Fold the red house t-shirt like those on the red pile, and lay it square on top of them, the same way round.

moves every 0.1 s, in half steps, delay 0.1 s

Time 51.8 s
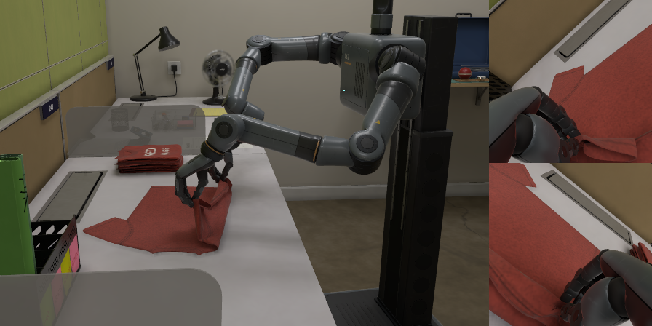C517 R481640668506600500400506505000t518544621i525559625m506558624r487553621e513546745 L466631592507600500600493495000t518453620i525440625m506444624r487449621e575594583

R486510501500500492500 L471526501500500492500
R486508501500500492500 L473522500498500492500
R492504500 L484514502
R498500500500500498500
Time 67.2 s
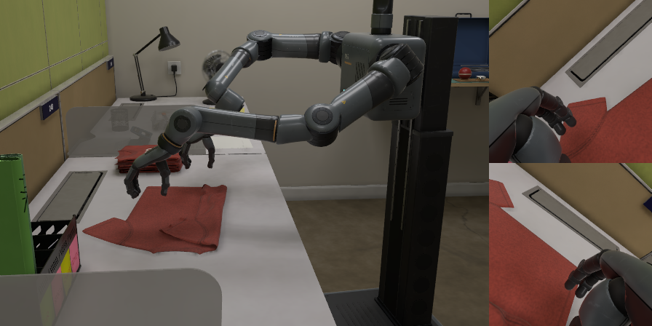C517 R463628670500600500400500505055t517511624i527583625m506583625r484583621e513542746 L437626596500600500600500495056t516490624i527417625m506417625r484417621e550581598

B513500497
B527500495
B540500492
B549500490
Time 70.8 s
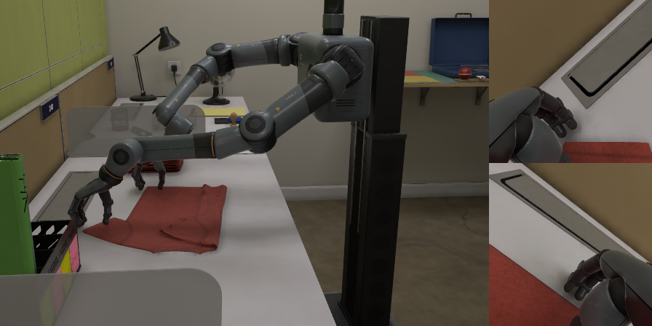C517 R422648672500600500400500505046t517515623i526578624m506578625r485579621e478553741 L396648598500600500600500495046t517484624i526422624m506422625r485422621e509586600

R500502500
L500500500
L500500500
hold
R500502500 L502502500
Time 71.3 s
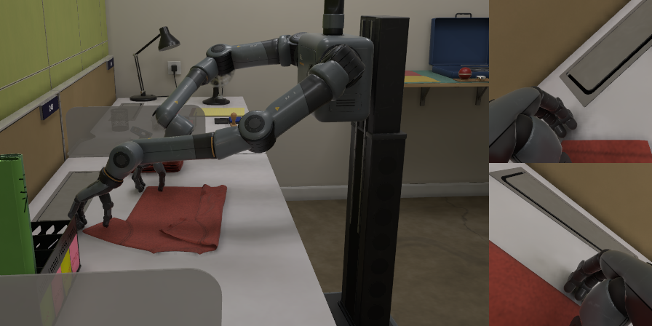C517 R422649672500600500400500505046t517515623i526578624m506578625r485579621e478554740 L396649598500600500600500495046t517484624i526422624m506422625r485422621e508586601

R500504500 L504504499
L506506499
R502504501t500501500 L504506501
hold
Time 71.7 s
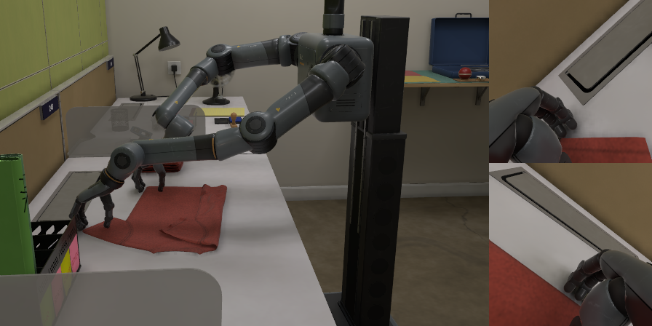C517 R422650672500600499400500505047t517515623i526578624m506578625r485579621e478554740 L397650598500600500600500495046t517484624i526422624m506422625r485422621e509586601

R500506500
L500500500
hold
R500504502
hold
L500502500
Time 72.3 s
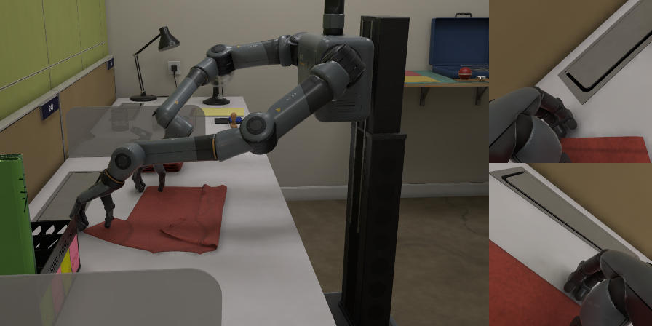C517 R422650672501600499400501505046t517516623i526578624m506578625r485579621e478554740 L397651598500600500600500495046t517484624i526422624m506422625r485422621e509587600

Rt500500501 L500504500
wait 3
Rt500502500i500498501m500498500r500498500 L500506498t500498500i500502500m500502500r500502500
R502506501t500505499i500498500r501494500 L502506500t500493499i500503500r501506500
R504506501t500502499m500498500r500498500 L504506499t501484497i499508499m500505499
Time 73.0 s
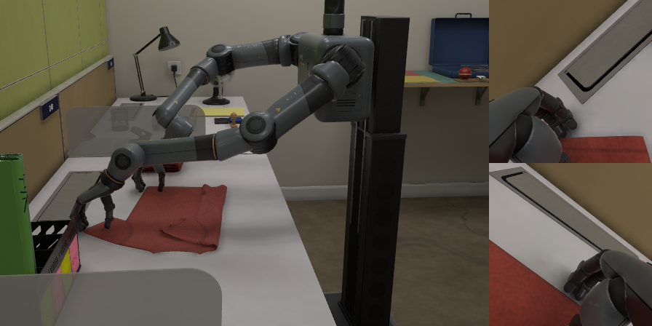C517 R422649672500600499400500505045t517516624i526577625m506578625r485578621e478554740 L397651598500600500600500495045t517484624i526423624m506423625r485423621e509587601

R504504501t500505499i500497500r500495500 L504506499t502472493i499515497m500508498r500505500
R504504499t501513498i499493499m500496499r500496500 L504504499t503467490i498519496m500511497r500504500
R504504499t500503500i500496500m500496500r500497500 L504502499t502476492m500510498r500505500
R504504501t501511498i500494499m500496499r500496500 L504500499t501490497m500508499r501507500
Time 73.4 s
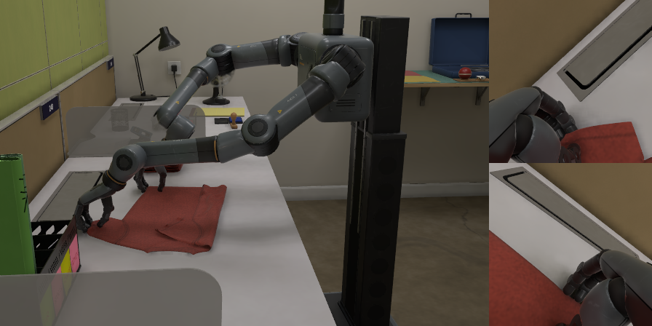C517 R424650672501600499400501505033t517524623i526572624m506575624r485572621e478554741 L399651598500600500600500495003t519455617i525439621m506432622r485429621e510588600

R505504503t502521494i499488497m500492498r500496500 L506500501t500501502i500503500m500504500r501507500
R506504501t503532488i498481495m500489497 Lt500504503i500502500m500502501
R506502501t503528489i499483495m500489497r500496500 L504500499t499508504i500500501m500499501r500502500
Ri499488497m500491499r500495500 L504500499t499512505i500497502m500498502r500499500
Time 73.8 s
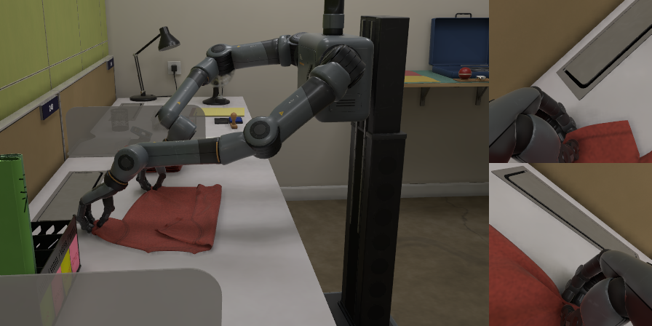C517 R425650672500600499400500505001t518545617i525560622m506565622r486568621e478554741 L400651598500600500600500495000t518456618i525440622m506437623r486436621e512589599

R504500499t502511496r501494500 L506500499t499515504i500495502m500497501r500498500
R506500499t502510497i499489497r500494500 L506500501t499510503i500497501m500500501r500500499
R506502501t501509497m500495499r500495500 L506502499t500502501m500499500r500505500
R506502501t501507498i499490497m500495499r500496500 L506504499t500493499i500504499m500502500
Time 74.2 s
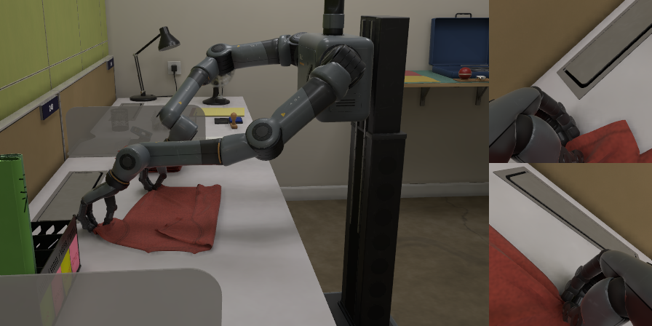C517 R426650672500600499400500505000t518546618i525561623m506561623r486561621e478553741 L401651598499600500600501495015t517467623i525436624m506435624r486436621e513590598

R506502499t501505498r500497500 L506504501t502482495i499509498m500504499
R504502499t501508497i499489497m500495499r500497500 L506504501t503474489i499515495m500508497
R504502499t502513494i499486495m500493498 L504502499t504473486i499516494m500509497
R506502501t503517492i499484494m500492497 L504500499t503477488i499515494m500507497r500502500
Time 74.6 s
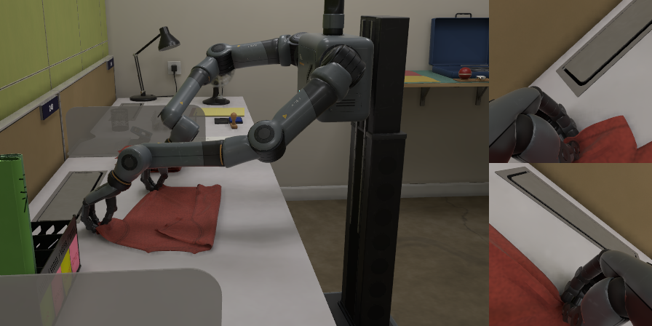C517 R427650672500600499400500505000t518545619i525559623m506560624r486557621e478553741 L402651598500600500600500495000t517455620i525442623m506441622r486440621e514591597

R506502501t503520490i499483493m500491497r500498500 L506500501
R506502501t504521489i499482492m500491496 L506500501i499516494m500507498
R506502501t504521489i498481492m500491496r500498500 L504500501t505481489r500502500
R504502501t504521489m500491496 L504502499t505481489i499517493m500509497
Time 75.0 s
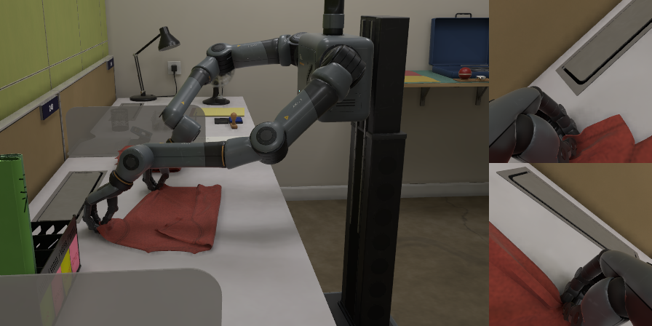C517 R428650672500600499400500505000t517547619i525558624m506558624r487556621e478553742 L403651598499600500600501495000t516451618i525442623m506440623r486442621e516592596

Rm500490496r500499500 Lt505480489r500502500
Rt504522489i498481492r500498500 Li499517492m500509496
Rm500490496
R500504500t504520489i499483493 Lm500510496
Rt505521488m500489495r500498500 L500500500
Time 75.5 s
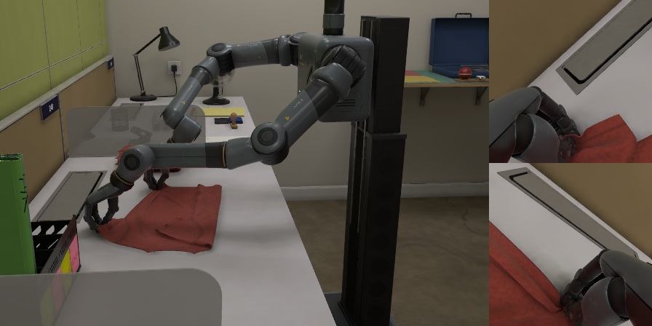C517 R429650672500600499400500505000t516550619i524555623m506558624r487553621e478553742 L404651598499600500600501495000t516450618i524443623m506440624r487444621e516593595

Ri499482492
Rm500489495 Lr500501500
Rr500499500
hold
R500504502m500489495 L500500500
R502500501 L504492499
R504494501i499482492 L508484500
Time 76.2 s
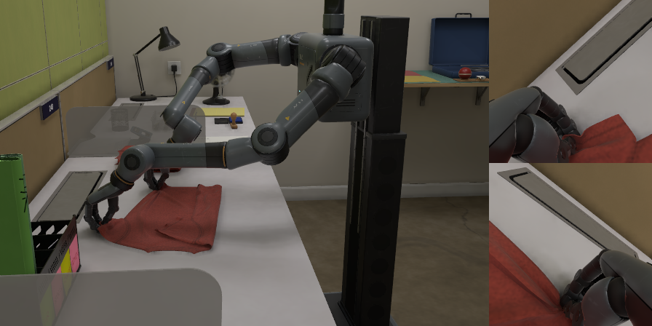C517 R429649672500600499400500505000t516549619i524555624m506557624r487551621e478553742 L404651598500600500600500495000t516450618i524443623m506440624r487445621e517593595

R504490501t505522488m500489495 L508480500
R504486501 L508480500i499517493
R504486499i499482491m500489495r500499500 L510480500
R504486499m500488495 L510480500
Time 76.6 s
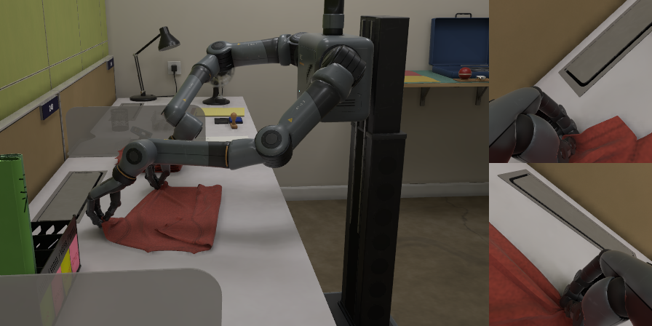C517 R430647672500600500400500505000t516550619i524554624m506557625r487551621e478551743 L406647598499600500600501495000t516450618i524443623m506440624r487445621e519594593

R506486499 L508480500500500498500
R504486499 L508482500t505480489i499517492
Rt506522487i498481491
L502498501
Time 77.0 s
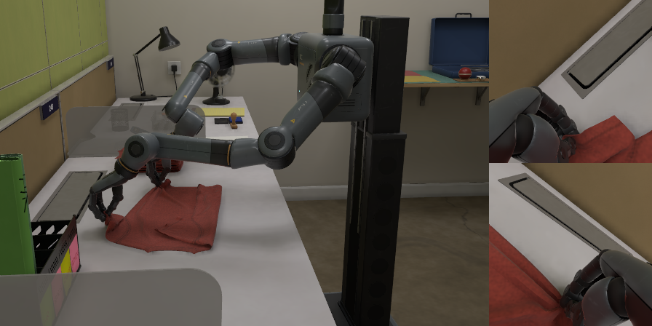C517 R430644672500600500400500505000t516550619i524554624m506556625r487550621e478549744 L407643598500600500600500495000t516450618i524443624m506440624r487445621e521594591

Li499518492
R502500500r500499500 L500500500
Rm500488494 L502498500
R502496501 L508486500
R502492501 L516474498
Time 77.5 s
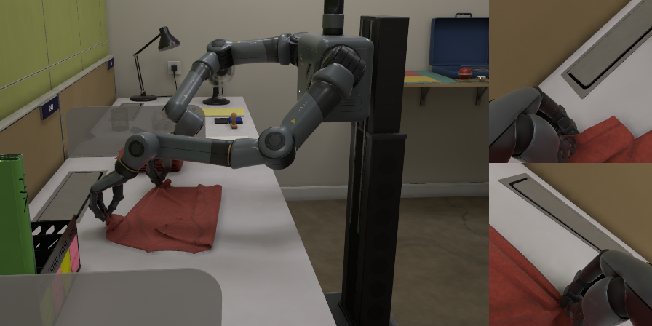C517 R431644672500600500400500505000t516550619i524554624m506556625r487550621e478549744 L408643598500600500600500495000t516449618i524443624m506440624r487445621e521594591

R504490499 L520468499m500511496
R504490499 L522468499
R502490500 L520468499r500501500
R502490500 L518468500
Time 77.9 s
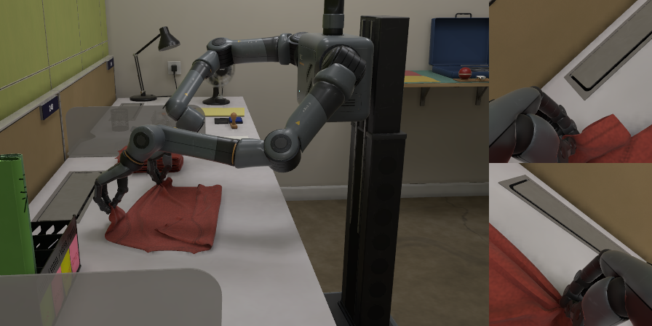C517 R431643672500600500400500505000t516550619i524554624m506556625r487549621e478548744 L412636598500600500600500495000t516449618i524443624m506440624r487445621e525595587

R502490500 L520470499t505480489
R504490501 L520470499e516498480
R506492501500500502500 L525474500501500504500
R506494499501500506500 L531478499502500508500m500511495
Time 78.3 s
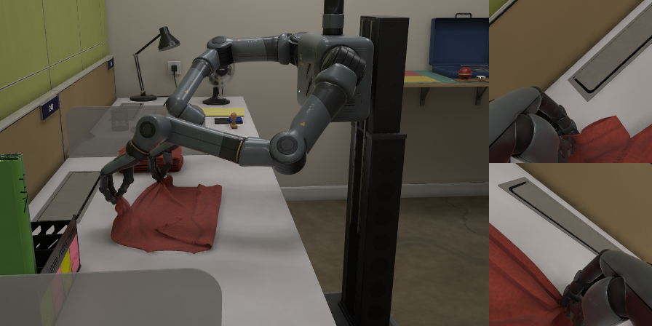C517 R432641672500600500400500505000t516550619i524554624m506556625r487549621e478547745 L416630597500600500600500495000t516449618i524443624m506440625r487446621e528595584

R508494500501500506500 L534480498500500508500t505480488i498519492
R510496500499500506500 L533480498500500508500
R506496501499500506500 L533480498500500508500
R508496500501500504500 L533480500502500508500t505479488r500501500
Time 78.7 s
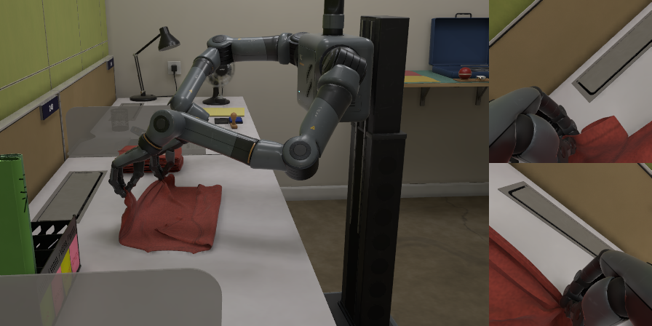C517 R433639672496600500400496505000t516550619i524554624m506556625r487549621e479546745 L423625597493600500600507495000t516449618i524443624m506440625r487446621e536598580

R508494500501500506500 L533482498502500508500
R508494500501500506500 L533484498500500508500
R508498500499500506500 L533492498500500508500
R510500500499500506500 L535504500500500510500
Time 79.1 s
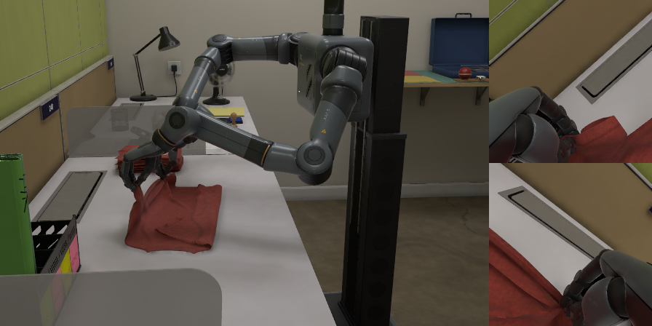C517 R435638672492600501400492505000t516550619i524554624m506556625r487549621e478545745 L430621597487599501599513495000t516449619i524443624m506440625r487447621e545601578

R512502499501500506500 L534510498500500510500
R512502497501500504500 L534510498500500508500
R512502499499500504500 L536510498500500508500
R511502502499500506500 L537512499502502508500
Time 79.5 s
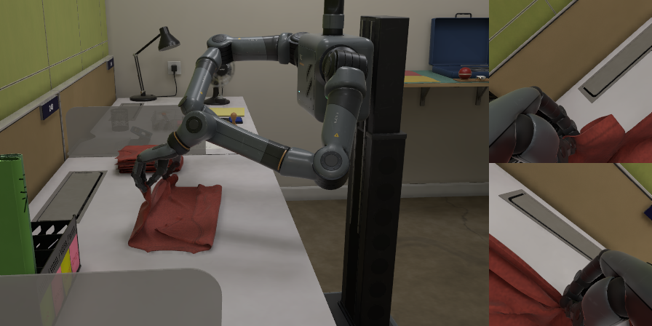C517 R437639671488599501401488505000t516550619i524554624m506556625r487549621e478545745 L437622596480598501598520496000t516449619i524443624m506440625r487447621e555604577

R510502500501500506500 L535510500502500508500
R512504499501500506500 L535510500500500508500
R512506499499500506500 L534518498500500510500
R512508499499500506500 L533524498500500510500
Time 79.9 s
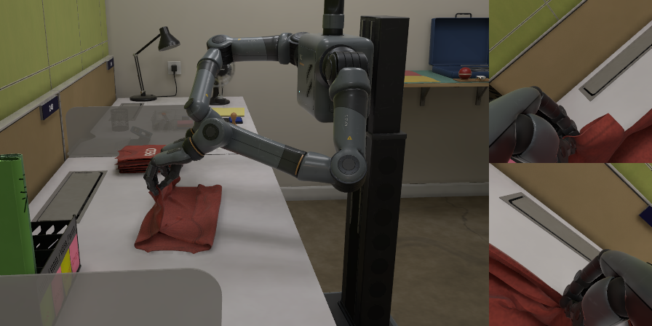C517 R439639671483599501402483505000t516550619i524554624m506556625r487549621e478546744 L445624596473596501596527495000t516449619i524443624m506440625r487447621e566606578

R512508499501500506500 L533526498500500508500
R512508499501500506500 L533528498500500508500
R510508500 L533528498502500508500
R510508500499500504500 L531526499502500510500
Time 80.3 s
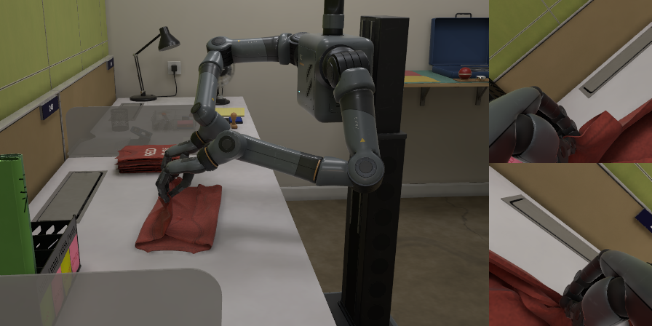C517 R442641671479598501402479505000t516550619i524554624m506556625r487549621e478548743 L452630595466594501594534495000t516449619i524443624m506441625r487447621e578607581

R513510501499500506500 L531526499500500510500
R513510501501500506500 L531526499500500508500
R506504499501500504500 L520516499
hold
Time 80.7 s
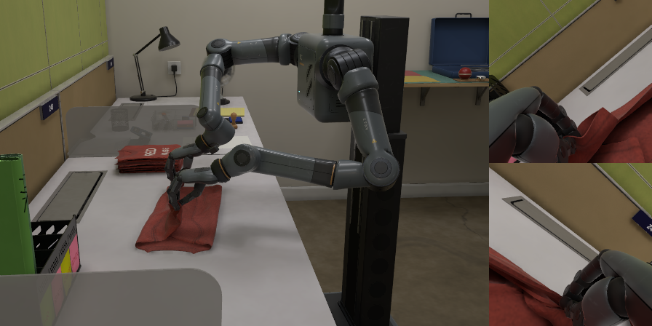C517 R444643671475597501403475505000t516550619i524554624m506556625r487549621e478549742 L458635595460592502592540495000t516449619i524443624m506441625r487447621e588608585

R500500500
hold
hold
hold
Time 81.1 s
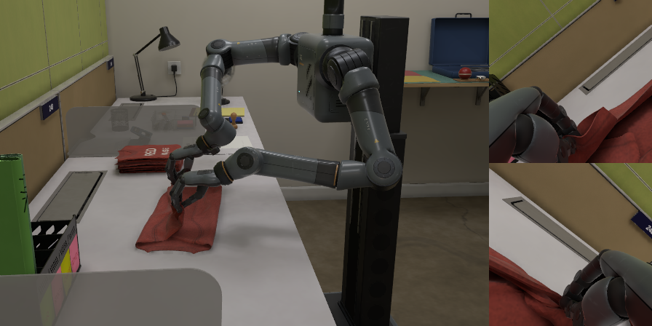C517 R444643671474597501404474504000t516550619i524554624m506556625r487549621e478550741 L459636595460592502591540495000t516449619i524443624m506441625r487447621e589608586

hold
R498502500500500498500 L506508501
R498506500 L515518501
R498506500499500496500 L518520500500500498500
R498506500 L518520498
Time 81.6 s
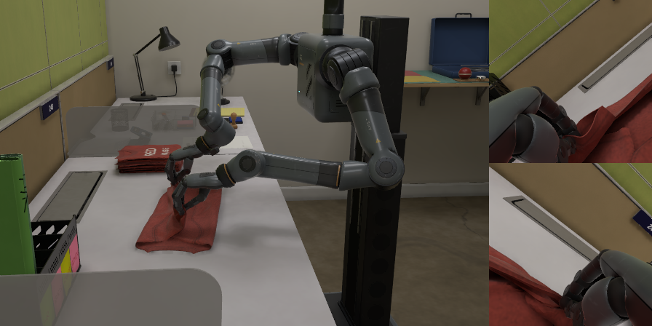C517 R444644671475597501403475504000t516550619i524554624m506556625r487549621e478550741 L461639595460592502592540496000t516449619i524443624m506441625r487447621e591608586

R498506500501500496500 L516520498500500498500
R500508500 L518520500
R498508500499500496500 L518520500500500498500
R499506502 L516518500500500498500m500511495
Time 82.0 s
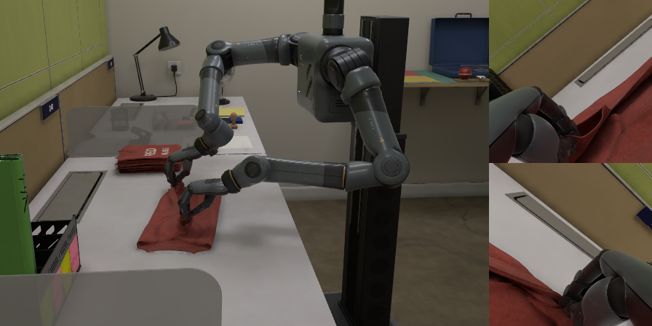C517 R444645671478598501403478504000t516550619i524554624m506556625r487549621e478550741 L465643595461592502592539495000t516449619i524443624m506441625r487447621e594607587

R500502502499500494500t504514493i499487494m500492496r500502500 L510510500t504487493i499514494m500509496r500499500
R504500499500500492500t502499501i500497498m500497498r499506500 L502500500t502503501i500505498m500504498r500495500
R504498499500500492500t501484504i501506500m500504499r499508500 L500494500t501516505i500497501m500499500r499492500
R506498499500500490500t502485505i500504501m500502500r499507500 Lt501518505r499494500
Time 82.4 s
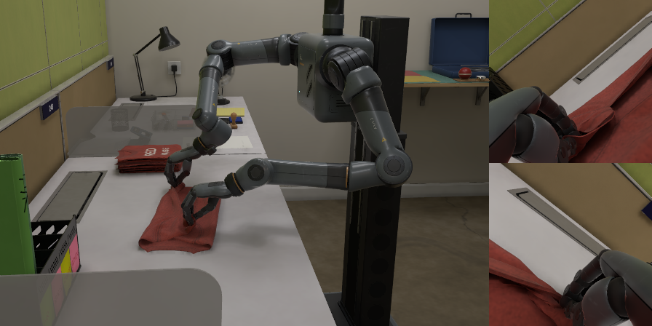C517 R444646671483599501402483504000t515549620i524555624m506555624r487553621e478550742 L467644595462592502592538495000t516450619i524443624m506441625r487444621e596607588

R506498501500500490500t501481504i501509501m500508501r499509500 L502496500t502523505i501493500m500495500r499493500
R504498501500500492500t500492502i500503501m500503501r500505500 L502494500t501510502i500497500m500498500r500498500
R504498499500500492500t500492500i501507500m500508500r499508500 L500494500t500508500i501493500m500494500r499494500
R506498499500500490500t500500499i500501500m500501500r500501500 L500496500t499500500i500498500m500498500r500498500
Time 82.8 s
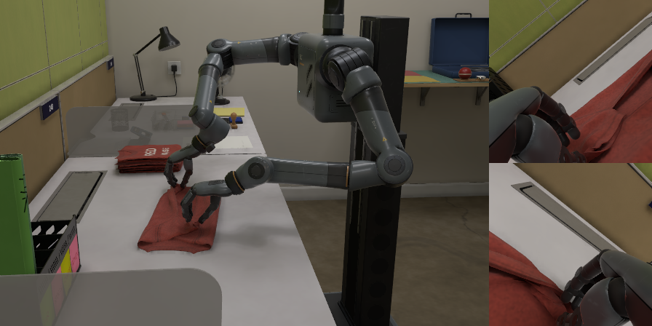C517 R445645671490599501401490504014t517531624i525562625m506562625r486562621e478549743 L467643595462593502592538495018t517471624i525437625m506437625r486438621e596607588

R504498501500500490500t500495500i501506500m500506500r499506500 L500496500t499505500i501494500m500493500r499493500
R504498501498500492500t500499500i500501500m500501500r500501500 L500496500t500501500i500498500m500498500r500498500
R504500501498500492500t500493500i501506500m500506500r499507500 L500496502t500506500i501493500m500493500r499493500
R506500501500500490500t500493500i501507500m500506500r499507500 L502496501500500498500
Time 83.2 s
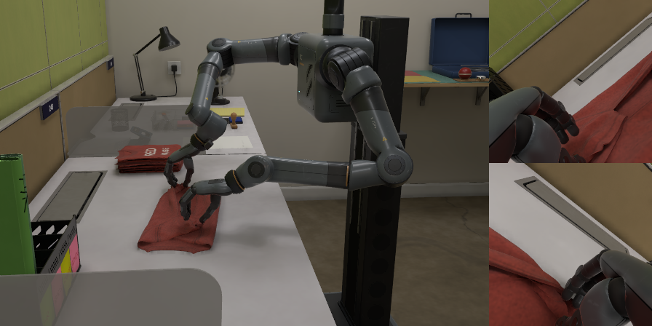C517 R447645671496600500400496504022t517528624i525566625m506566625r486566621e478549745 L467643595462593502592538495026t517474624i525432625m506432625r486432621e596606587

R510500500500500490500m500506500 L510498500499500488500
R516500498500500490500 L516500498499500480500
R518500498499500488500i500501500 L520502499500500475500
R516500498499500488500 L520502499500500473500
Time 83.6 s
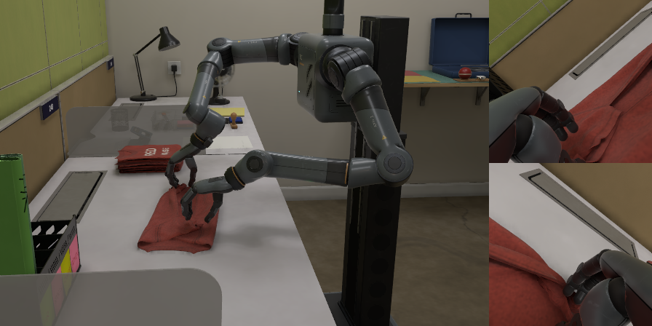C517 R450645671504600500400504504035t517522624i526573625m506572625r485573621e479548745 L470643595472596501596528495034t517478624i526428625m506428625r485428621e595605584

R516500500499500488500 L520504499498500474500
R518500500499500488500 L520504499498500476500
R518502500499500488500 L520502499498500476500
R518502500500500490500 L520502499498500476500
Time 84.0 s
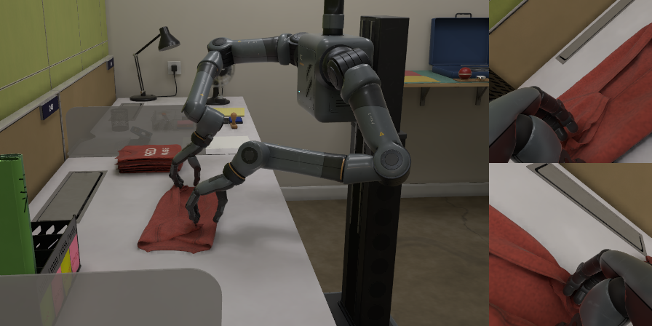C517 R454645671513599499401513504035t517521624i526573625m506573625r485573621e479548747 L475643594491600500599509495035t517478624i526428625m506427625r485427621e592602578

R516498500501500494500 L520496499500500484500
R516494500 L521488501
R514490499 L523484501
R515488501t500498500i500502500m500502500r500502500 L520482497500502500500t500502500i500499500m500499500r500498500
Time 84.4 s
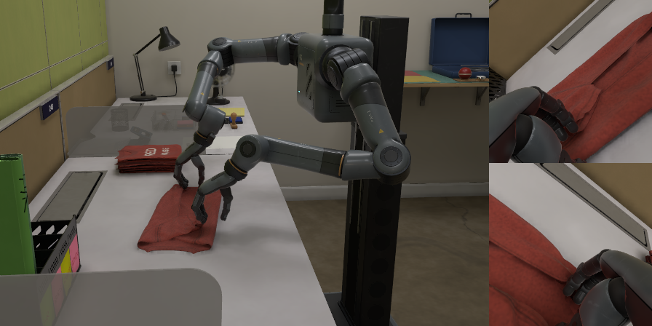C517 R458645670517598499402517505035t517521624i526573625m506573625r485573621e479548747 L480642594500600500600500495035t517478624i526428625m506427625r485427621e591599575

R511480504501500504500 L508476492499508496500i500498500m500498500
R508472508500500510500 L494468491498516490500i500499500m500499500
R506466509501500512500t500497500i500502500m500502500r500502500 L485462489497520488500t500503500i500497500m500497500r500497500
R506466509500500510500 L485462489497520488500i500498500m500498500r500498500
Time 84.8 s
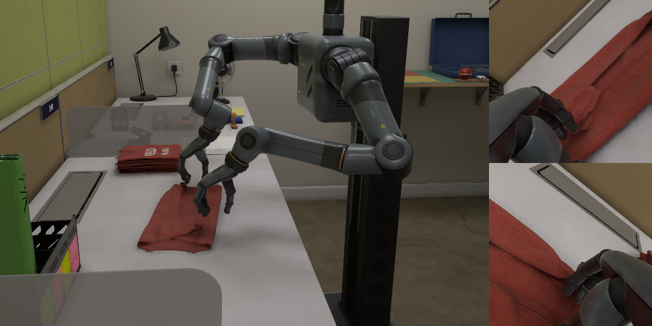C517 R460640672512599499401512504038t516520624i526575625m506574625r485575621e479545749 L481636593505600499599495487038t517480624i526426625m506426625r485426621e591595571

R507466511500500510500t500496500i500503500m500504500r500503500 L487462489498518490500t500504500i500496500m500496500r500496500
R507466511501500512500t500498500i500501500m500502500r500501500 L487462489500518490500t500502500i500499500m500499500r500499500
R507466511501502512500t500496500i500504500m500504500r500504500 L487462489499518488500t500504500i500496500m500496500r500496500
R506468509500500510500 L487464489497518488500
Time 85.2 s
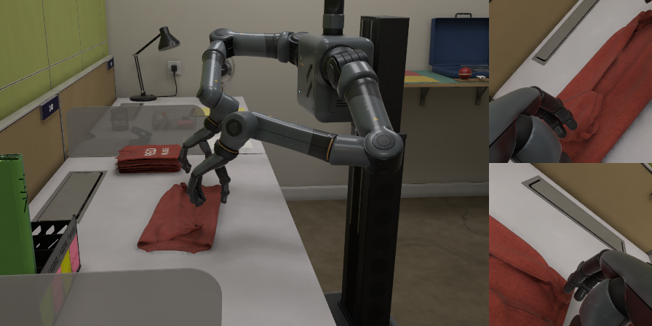C517 R461632674504600499400504505044t516516624i526577625m506578625r485577621e480540751 L478628590513599496595487473044t517483624i526423625m506423625r485422621e582590564

R503482505 L492478494
R502494501500500502500 L498492499
hold
hold
